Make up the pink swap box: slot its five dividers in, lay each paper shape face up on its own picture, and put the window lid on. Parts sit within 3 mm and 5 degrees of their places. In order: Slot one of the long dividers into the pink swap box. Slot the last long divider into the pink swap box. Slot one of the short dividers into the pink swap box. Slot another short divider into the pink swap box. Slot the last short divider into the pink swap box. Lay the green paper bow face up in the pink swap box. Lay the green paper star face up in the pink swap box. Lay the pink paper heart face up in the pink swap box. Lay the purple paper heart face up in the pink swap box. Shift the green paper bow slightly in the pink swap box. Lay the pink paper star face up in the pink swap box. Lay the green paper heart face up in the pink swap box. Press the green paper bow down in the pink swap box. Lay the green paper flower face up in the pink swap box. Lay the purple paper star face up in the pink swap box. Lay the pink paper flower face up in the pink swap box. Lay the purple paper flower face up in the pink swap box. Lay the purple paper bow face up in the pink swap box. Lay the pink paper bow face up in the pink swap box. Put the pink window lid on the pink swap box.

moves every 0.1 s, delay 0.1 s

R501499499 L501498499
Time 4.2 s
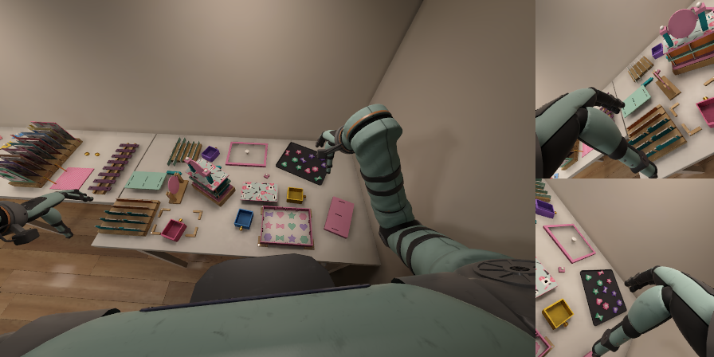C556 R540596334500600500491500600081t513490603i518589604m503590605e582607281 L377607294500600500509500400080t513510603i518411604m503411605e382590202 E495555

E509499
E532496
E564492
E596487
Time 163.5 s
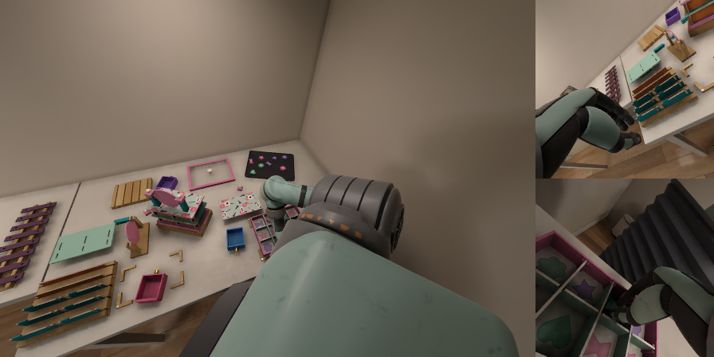C549 R518652312500600500522500402000t512532605i513548606m505537561e577600310 L382609229500600500559500419013t513474605i517448606m503448606e431618177 E441546

R501499499500491500500
hold
hold
hold
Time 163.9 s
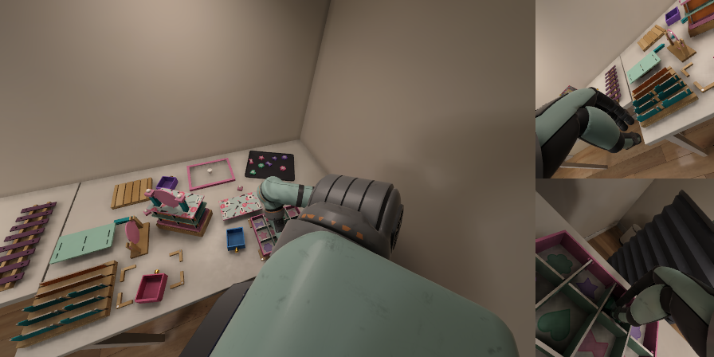C549 R518652312500600500532500405000t512532605i513547606m505537560e576599313 L382609229500600500559500419013t513474605i517448606m503448606e431618177 E441546

hold
Rt501502499m500500499
R501498499t500501500i500499500
Rt500499500i500501500m500500501
R500494500t500499500i500502500m500500501
R500488500t500499500i500501500
R500481500
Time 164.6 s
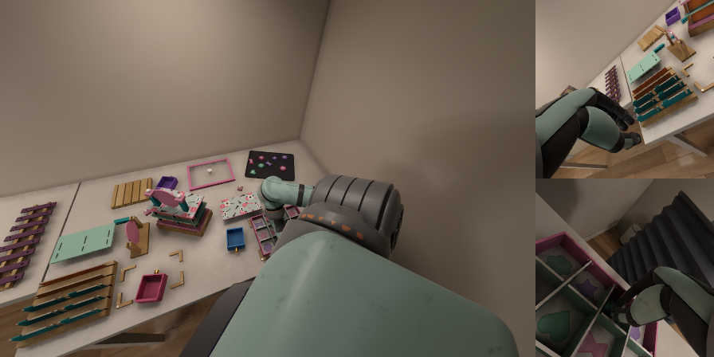C549 R518650312500600500532500405000t512531605i513548606m505537561e577597315 L382609229500600500559500419013t513474605i517448606m503448606e431618177 E441546

R500474501500501500500t500498500i500501500m500500501e504486513
R499473507500504500500t500495500i499504500
R498476514500509500500m500500501
R497483522500514500500m500500501
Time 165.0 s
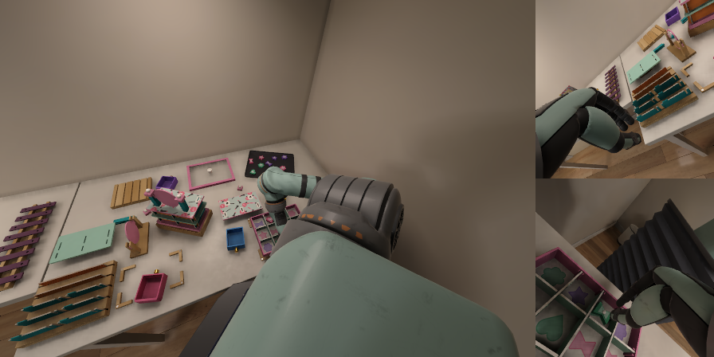C549 R518641313500600500529500404002t512529605i513550606m505537561e578592320 L382608229500600500559500419013t513474605i517448606m503448606e431618177 E441546

R496491527500517500500
R495496529500518500500
R495498530500518500500e497502501
R495498530500518500500e496504500
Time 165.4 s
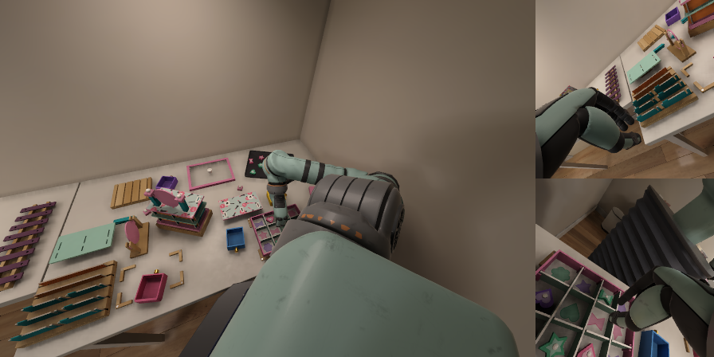C549 R516637325500600500505500400006t512526605i513552606m505537562e579588322 L382608229500600500559500419013t513474605i517448606m503448606e431618177 E441546

R494498529501519500500
R495499529501519500500
R495499530501519500500
R495498530501518500500
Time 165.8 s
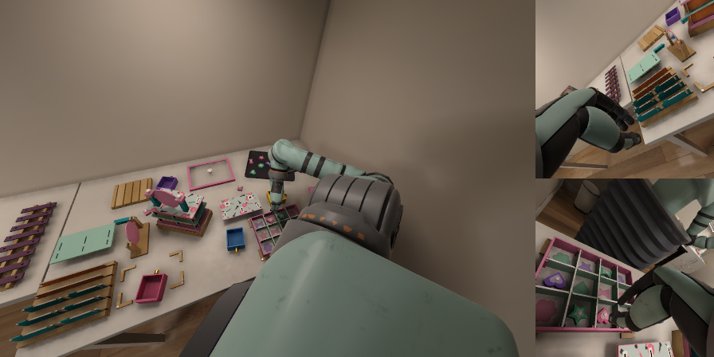C549 R514637340500600500472500404006t512526605i513553606m505537562e576590324 L382609229500600500559500419013t513474605i517448606m503448606e431618177 E441546

R495498529501518500500
R495498529501519500500
R495498529501519500500e491507503
R495498529501518500500
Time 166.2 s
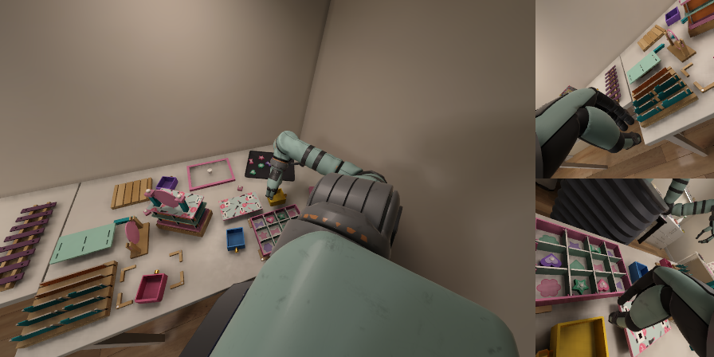C549 R511637352500600500449500414006t512526605i513553606m505537562e574591326 L382609229500600500559500419013t513474605i517448606m503448606e432618177 E441546

R495499529501518500500
R494498529501518500500
R494498529501519500500
R495498529501519500500
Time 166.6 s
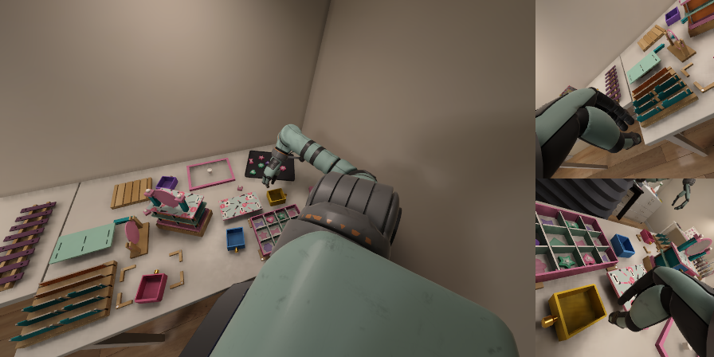C549 R509637368500600500425500434006t512526605i513553606m505537562e568593329 L382609229500600500559500419013t513474605i517448606m503448606e431618177 E441546

R495498529501518500500
R495498529501518500500
R495498529501519500500
R495498529501519500500
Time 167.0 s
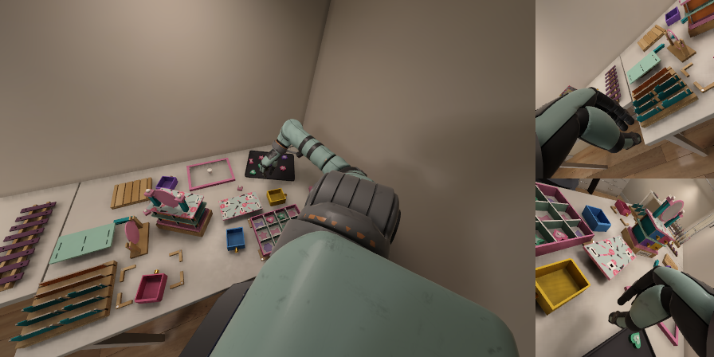C549 R507637380500600499411500455006t512526605i513553606m505537562e564593332 L382609229500600500559500419013t513474605i517448606m503448606e431618177 E441546

R495498529501519500500
R494498530501518500500e484501507
R494498530501518500500e483501508
R494498529501519499500e484499508
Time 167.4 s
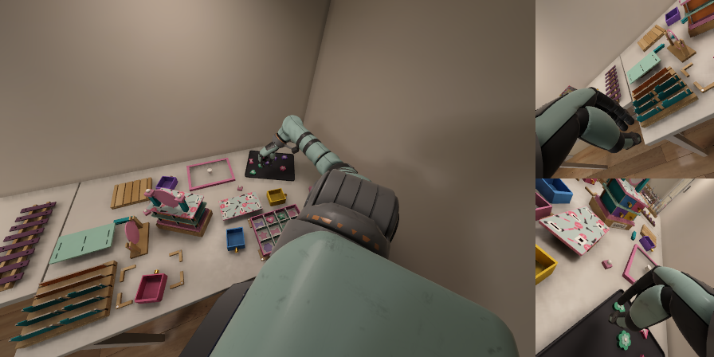C549 R504637393500600499402500482006t512526605i513553606m505537562e557593335 L382608229500600500559500419013t513474605i517448606m503448606e431618177 E441546

R495498529501519499500
R495498529502519500500
R495498529502519500500
R494498529501518500500
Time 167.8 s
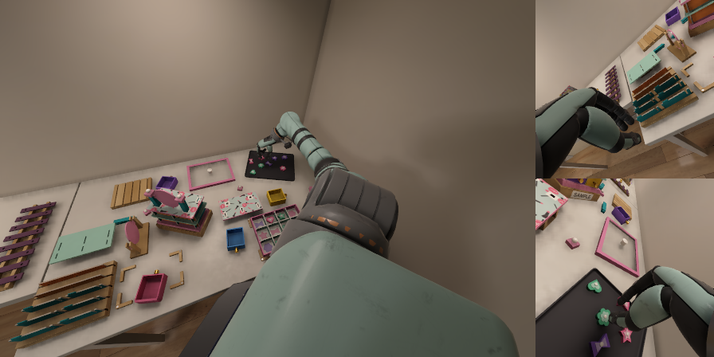C549 R502637407500600499401500511006t512526605i513553606m505537562e550592339 L382609229500600500559500419013t513474605i517448606m503448606e431618177 E441546

R494500529501518499500
R495506525501516499500
R497511519501512500500
R498512511501507500500
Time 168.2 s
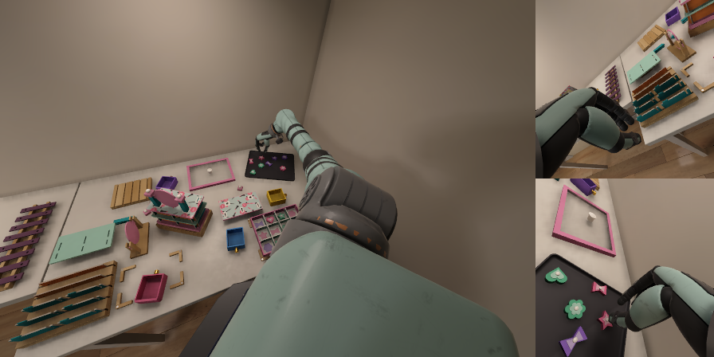C549 R500639420500600499407500537006t512526605i513553606m505537562e541588344 L382609229500600500559500419013t513474605i517448606m503448606e432618177 E441546

R499509503501503499500
R500504499
hold
R500498499501500500500
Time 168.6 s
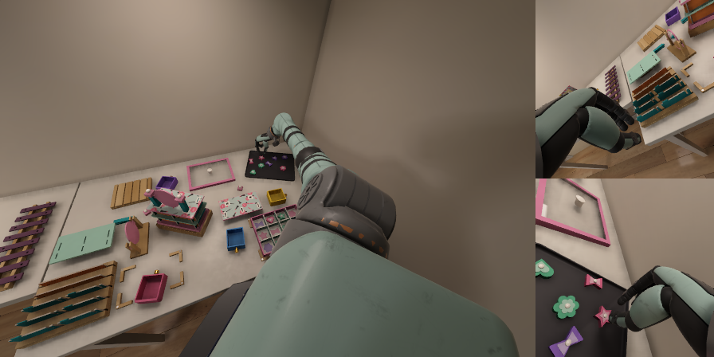C549 R499644423500600499410501543006t512526605i513553606m505537562e536587345 L383609229500600500559500419013t513474605i517448606m503448606e432618177 E441546

hold
R500499499
R500504498
R500510498
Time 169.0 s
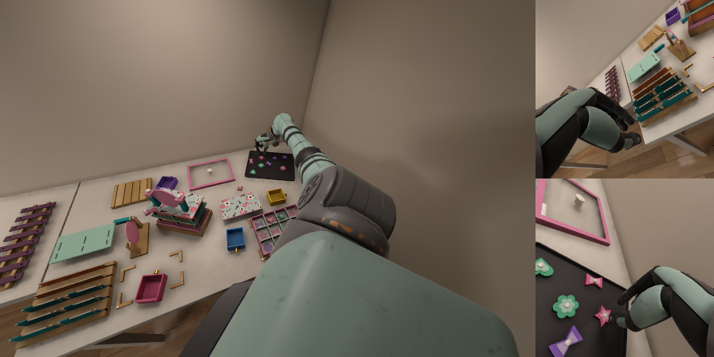C549 R499644423500600500410500544006t512526605i513553606m505537562e536587346 L383609229500600500559500419013t513474605i517448606m503448606e432618177 E441546

R500513498501499500500
R500513498
R500509498
R500505498
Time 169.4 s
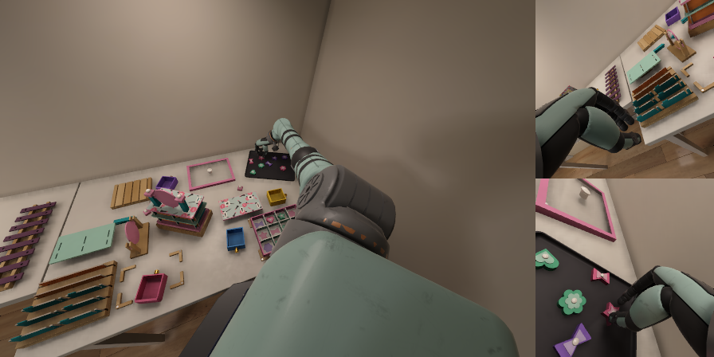C549 R499650423500600500410500543006t512526605i513553606m505537562e533587346 L383609229500600500559500419013t513474605i517448606m503448606e432618177 E441546

R500502498
hold
hold
Rt501505500i501495500
